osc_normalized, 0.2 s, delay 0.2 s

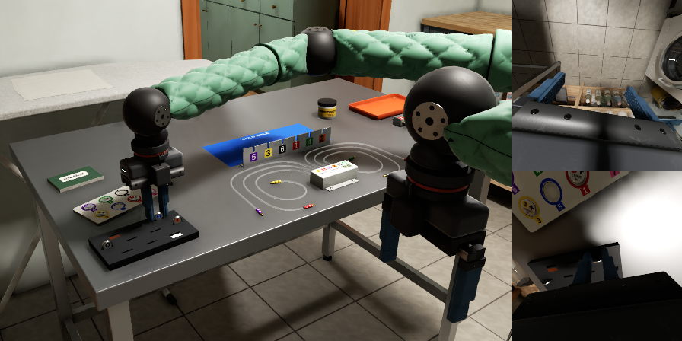R 942 -419 29, 0 0 -100, -98 -22 0, 19. L 745 96 168, 0 0 -100, 0 100 0, 110. Camera 1123 461 546, -37 -82 -44, -91 41 0

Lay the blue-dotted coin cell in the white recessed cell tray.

[0.045, -0.064, 0.111, -0.228, -0.047, -0.002, 0.71, 0.000, 0.000, 0.000, 0.000, 0.000, 0.000, -1.00]
